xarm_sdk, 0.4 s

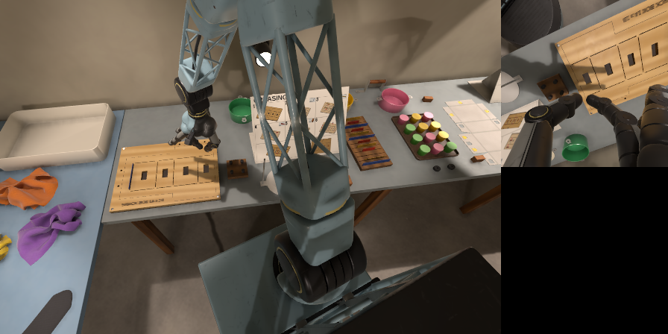R 599 92 205, 7 5 -100, 68 73 8, 6, tips 0 -16 176, 30 115 165, 0 13 178, -30 116 165. Base. Head -25 56. Camera 4 173 923, 50 -23 -83, -42 -91 0
arm.set_servo_cartesian([599.4, 92.2, 204.7, 175.5, 0.9, 136.9])
arm.set_gripper_position(31)
arm.move_thumb(0.0, -15.6, 175.8)
arm.move_index(30.3, 115.4, 164.9)
arm.move_middle(0.0, 13.3, 177.9)
arm.move_ring(-30.3, 115.7, 164.6)
base.move(0.0, 0.0, 0.0)
head.move(-25.0, 56.3)

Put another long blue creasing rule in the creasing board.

arm.set_servo_cartesian([561.6, -6.7, 222.7, 176.1, 1.0, 128.2])
arm.set_gripper_position(35)
arm.move_thumb(0.0, -16.1, 175.9)
arm.move_index(30.3, 121.7, 159.8)
arm.move_middle(0.0, 13.6, 178.0)
arm.move_ring(-30.3, 121.0, 159.8)
